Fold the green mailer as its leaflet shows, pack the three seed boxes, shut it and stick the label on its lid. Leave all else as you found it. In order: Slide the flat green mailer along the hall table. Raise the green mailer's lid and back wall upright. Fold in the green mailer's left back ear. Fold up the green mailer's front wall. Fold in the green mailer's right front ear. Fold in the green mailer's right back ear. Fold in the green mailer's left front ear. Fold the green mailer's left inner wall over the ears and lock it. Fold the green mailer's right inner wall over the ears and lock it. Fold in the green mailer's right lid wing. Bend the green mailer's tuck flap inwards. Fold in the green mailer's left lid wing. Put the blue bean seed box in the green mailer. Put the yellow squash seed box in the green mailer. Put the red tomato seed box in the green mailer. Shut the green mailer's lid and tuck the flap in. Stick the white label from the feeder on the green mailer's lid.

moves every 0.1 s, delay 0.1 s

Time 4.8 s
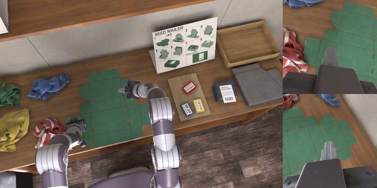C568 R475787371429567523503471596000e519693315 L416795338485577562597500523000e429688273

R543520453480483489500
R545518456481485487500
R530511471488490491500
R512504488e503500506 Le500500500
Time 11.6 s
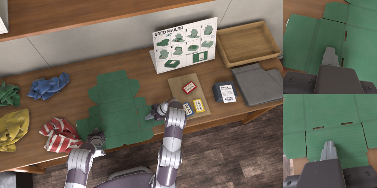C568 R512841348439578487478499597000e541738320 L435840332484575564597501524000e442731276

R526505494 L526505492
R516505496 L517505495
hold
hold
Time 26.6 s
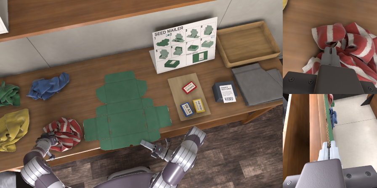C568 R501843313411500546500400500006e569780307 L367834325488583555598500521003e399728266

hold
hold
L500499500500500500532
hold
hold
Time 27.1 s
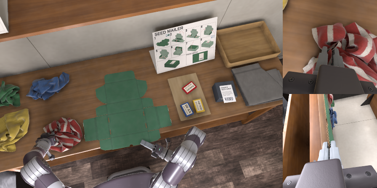C568 R501843313411500546500400500006e569780307 L366834325488583555598500521030e399729266

hold
L502490496501500500509
L506471490502500500500
L513459489502500501517
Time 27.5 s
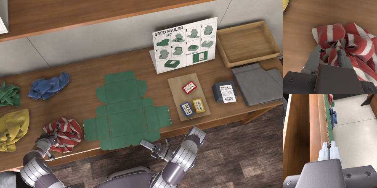C568 R501843313411500546500400500006e569780307 L367832324488582555598500521044e400727266

L525462494502500501500
L536474503502500500517
L544487511
L546500517500500500513
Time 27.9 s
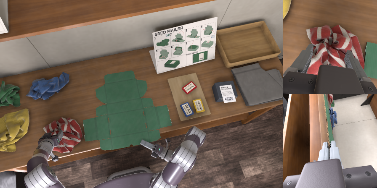C568 R501843313411500546500400500006e569780307 L379818323487580558598500522078e410716259

L544510520
L536521520
L522534520500501499500
L510538516
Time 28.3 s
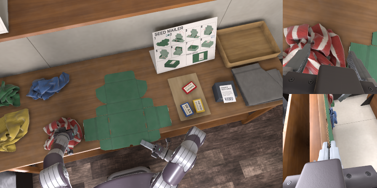C568 R501843313411500546500400500006e569780307 L395824332486581557598501522091e420721260

L503531510
L500521506
L499518505
L499515504
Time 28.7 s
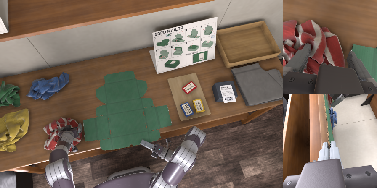C568 R501843313411500546500400500006e569780307 L396836336487581557598500522091e420734265

hold
hold
hold
hold
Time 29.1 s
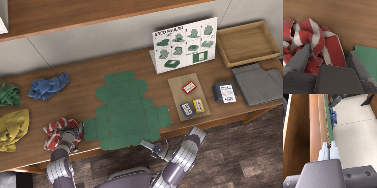C568 R501843313411500546500400500006e569780307 L396840338488581558598500521091e419737266

L499500499500500500460
L500500499500500500460
L500499499500500500490
L500499500500500500490
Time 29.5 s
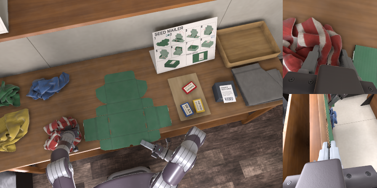C568 R501843313411500546500400500006e569780307 L396840337487581558598500521051e419738266

hold
hold
L500499499500500500497
hold
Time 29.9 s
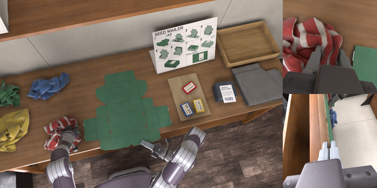C568 R501843313411500546500400500006e569780307 L396840338487581557598500521038e419737266

hold
hold
L500500499500500500490
L500499499500500500490
L500499499500500500490
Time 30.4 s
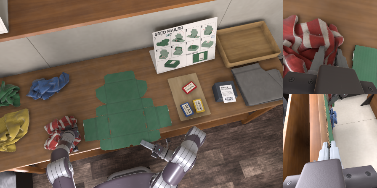C568 R501843313411500546500400500006e569780307 L396840338487581557598500521028e419737266

L500499499500500500490
L500500500500500500491
L500500500501500500491
L500500499501500500494e501502497
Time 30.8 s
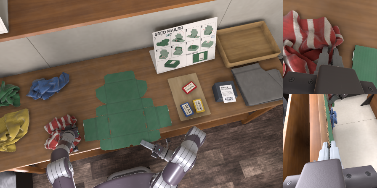C568 R501843313411500546500400500006e569780307 L396840338487581557598500521012e419737266

L500499499500500500494e501501498
Le501500500
hold
hold
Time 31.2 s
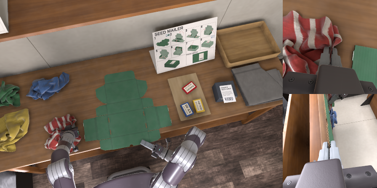C568 R501843313411500546500400500006e569780307 L396839338487581558598500522007e420738266

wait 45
L499500499
hold
hold
L491495500
L482490501
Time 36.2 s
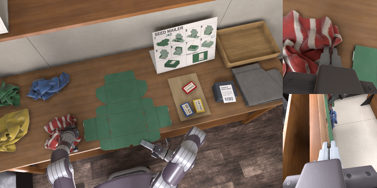C568 R501843313411500546500400500006e569780307 L396840338487581558598500521007e419738266

L477491502
L475495501
L474497501
L475498501
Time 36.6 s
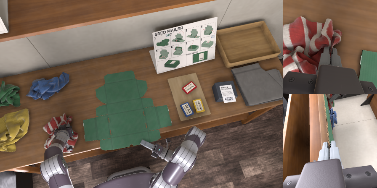C568 R501843313411500546500400500006e569780307 L387837338488581558598500521007e413734269

L475498501
L475498501
L474498501
L476499500
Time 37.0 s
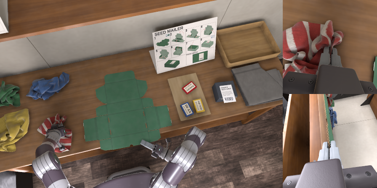C568 R501843313411500546500400500006e569780307 L378836339488581557598500521007e406733272

L485499500
L494498500
hold
hold
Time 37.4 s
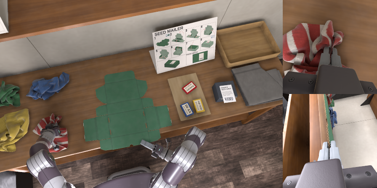C568 R501843313411500546500400500006e569780307 L370836339488581558598500521007e401733274

hold
hold
L500499499500500500533
hold
hold
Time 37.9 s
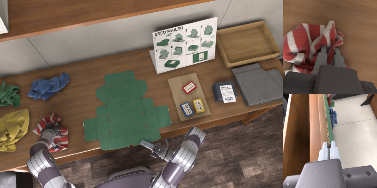C568 R501843313411500546500400500006e569780307 L370836339487581558598500521019e401733274

hold
L501498499500500500503
L502487493
L504472485500500499497
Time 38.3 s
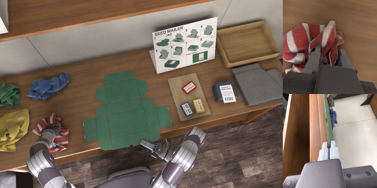C568 R501843313411500546500400500006e569780307 L370836339487581557598500521043e401733274

L506463482500500498500
L508461484499500496497
L511461489498500492500
L514460492497501489493
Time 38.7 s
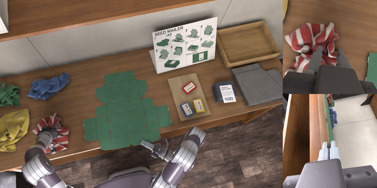C568 R501843313411500546500400500006e569780307 L373820332490582557598496522037e404720267

L516461494497501487500
L516462494496501487500
L511474495497501491500
L505489497
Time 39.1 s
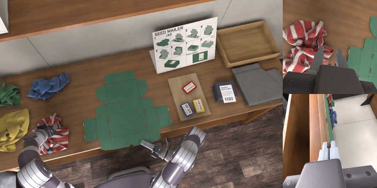C568 R501843313411500546500400500006e569780307 L379804330505584554596481521030e407708262

L501498499499500498500
L500499500
hold
L501500500501500500490
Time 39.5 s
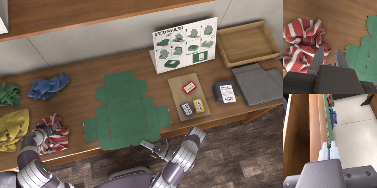C568 R501843313411500546500400500006e569780307 L380803330507585553595479521030e408707261

L514507512504499495500
L531516527508497488486
L541522536511497484500
L542523537511497483496
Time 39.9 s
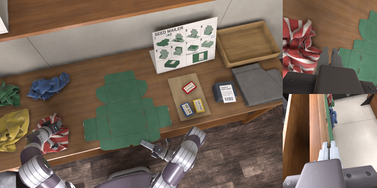C568 R501843313411500546500400500006e569780307 L388808338515580559592467522011e407709265

L541524537509497482500
R500499500 L539525537505498480495
R500489500502499500500 L535527536498502478500
R499476500504499501500 L531530535491505476500
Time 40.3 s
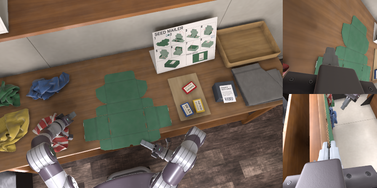C568 R501843313411500546500400500006e569780307 L403817352530569566581445520000e405721279

R499467499506498501500 L526530531485508475500
R500465498507498502500 L521529527482510476500
R500467499507498503500 L517527524481510478500
R500469499507498503500 L515525522482509480500
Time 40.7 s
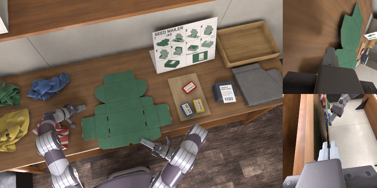C568 R501830313410496544501400493006e569770307 L415831367563564544558423527000e401743295

R500476499506498502500 L512519516486506485500
R500486499 L506510506493503492500
L502502501
hold
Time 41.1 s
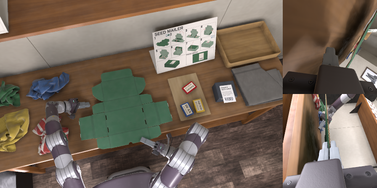C568 R501822313410492542502401487007e568762307 L419838373577558528547420537000e400771302

hold
hold
hold
R500500499
R500500500
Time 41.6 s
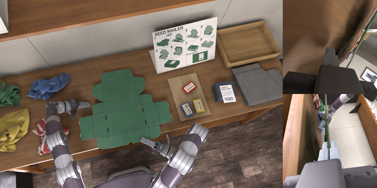C568 R501822313410492542503401487007e568762307 L419838373577557529547419536000e400771302

hold
R500499499
hold
L502499499501500499500
L518498506503500494500
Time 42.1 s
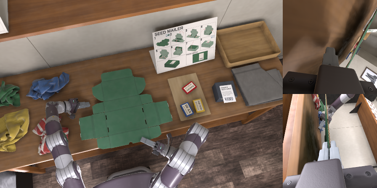C568 R501822314410492542503401487007e567763307 L419838373577557529547419536000e400771302

R500500499 L537496515505500488500
R500511499501500501500 L548496519506501484500
R500524499 L548495518506500484500
R500530500 L532496510504500489500
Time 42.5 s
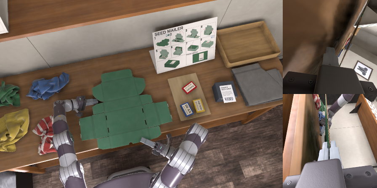C568 R501824313410492542503401487007e568765308 L432837379584544531535411531000e405779304

R500531499 L512497503
R499531498 L501498499501500498500
R499530499500500498534
R500520500
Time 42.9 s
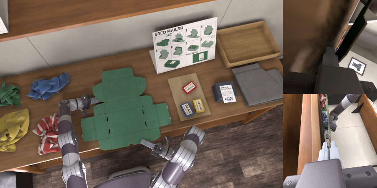C568 R501839313410490542504401486006e568779308 L440836381588534532526408528000e408785305

hold
hold
R501499498
R515501492
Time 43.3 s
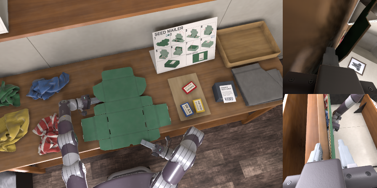C568 R501843314410491542503401486040e568783308 L440836382588534532526407528000e408785305

R531502485499500500500
R540503481
R538500481500500500482
R524481487
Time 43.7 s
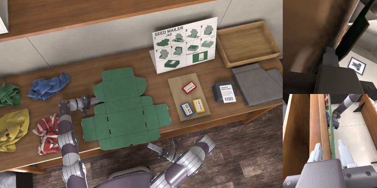C568 R514844308410491543503401487040e580783297 L440836381588534532526407528000e408785305

R508459496500500499474
R490456508496502496500
R478465518493506493497
R472480525491508491500
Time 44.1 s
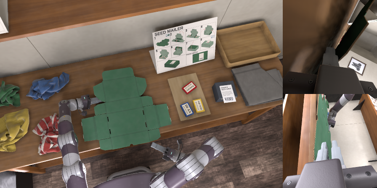C568 R515830308411497545498400491009e584769292 L440836381588534532526407528000e408785305

R469491527489510490500e456469535 Le500500499
R468496528489511490500
R468498528489511489500
R467498528488512489500
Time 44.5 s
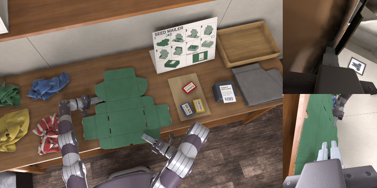C568 R502827320419518556483402508009e566753306 L440836382588534532526407528000e408785305

R467497527488512488491
R468497526489511488500
R469499526489511489500
R475513521491510492500
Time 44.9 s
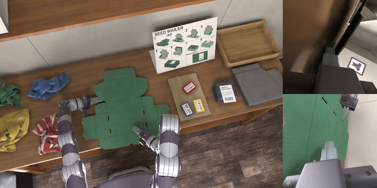C568 R489827332433542562469409528000e532738312 L440836382588534532526407528000e408785305

R482530514494507494500
R491532507497504496500
R497523502
R501517499
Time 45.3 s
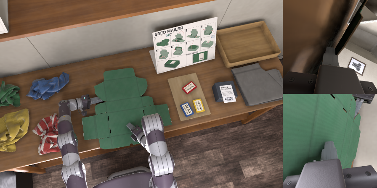C568 R482838338442551563465414538000e514740313 L440836382588534532526407528000e408785305

R501516498
R501512498
R501509497
hold
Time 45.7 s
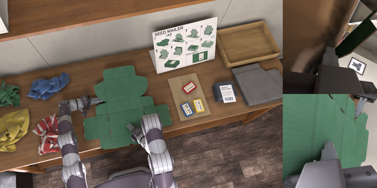C568 R482842338442549565466413536000e513746315 L440836381588534532526407528000e408785305

hold
L504484499501501498500
R501506497 L508472496501504497500
L508466489501507496500
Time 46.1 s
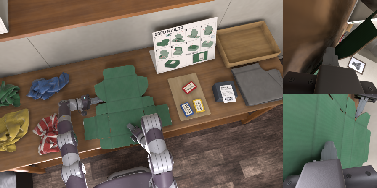C568 R482842338442549565467413536000e513746315 L441833381589533531525407527000e408784305

L507468481501509496500
L507470474501511497500
L508473470500513499500
L514479468499518501500
